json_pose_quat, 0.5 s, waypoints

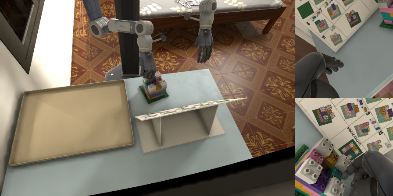R 460 120 114, 8 -18 -98, 93 36 1, 22, tips 15 21 124, 15 73 126, 6 43 74, -10 42 64, -22 40 58. L 303 411 132, 0 0 -100, -100 0 0, 96, tips 15 12 123, 21 -106 124, 4 -106 125, -12 -107 122, -28 -104 102. Base. Camera 1063 81 836, -55 4 -84, 2 100 4
{"right": {"position": [0.460, 0.120, 0.114], "rotation": [0.085, 0.561, 0.822, -0.054], "gripper": 0.022, "thumb": [0.015, 0.021, 0.124], "index": [0.015, 0.073, 0.126], "middle": [0.006, 0.043, 0.074], "ring": [-0.010, 0.042, 0.064], "little": [-0.022, 0.040, 0.058]}, "left": {"position": [0.303, 0.411, 0.132], "rotation": [0.001, 0.708, -0.707, -0.002], "gripper": 0.096, "thumb": [0.015, 0.012, 0.123], "index": [0.021, -0.106, 0.124], "middle": [0.004, -0.106, 0.125], "ring": [-0.012, -0.107, 0.122], "little": [-0.028, -0.104, 0.102]}, "base": [0.000, 0.000, 0.000]}

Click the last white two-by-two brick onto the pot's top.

{"right": {"position": [0.453, 0.093, 0.156], "rotation": [0.078, 0.633, 0.767, -0.065], "thumb": [0.015, 0.020, 0.124], "index": [0.015, 0.073, 0.125], "middle": [0.006, 0.043, 0.075], "ring": [-0.010, 0.040, 0.066], "little": [-0.021, 0.039, 0.059]}, "left": {"rotation": [0.000, 0.708, -0.707, -0.002], "ring": [-0.013, -0.107, 0.122]}}
